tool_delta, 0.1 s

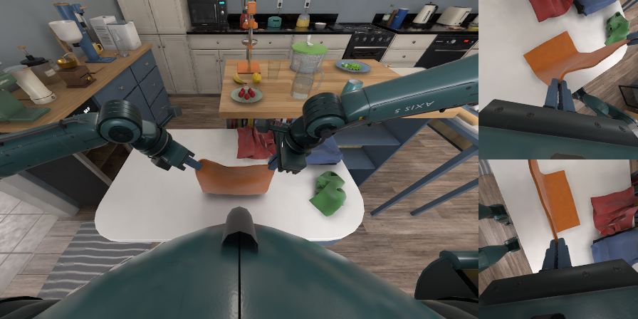R 97 357 292, -24 94 24, 5 -23 97, 3. L -124 354 289, 42 88 24, 74 -17 -65, 5. Base. Head 0 49. Camera 1400, 0 75 66, 100 0 0

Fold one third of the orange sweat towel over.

R496474512503500500503 L475512510497497500502
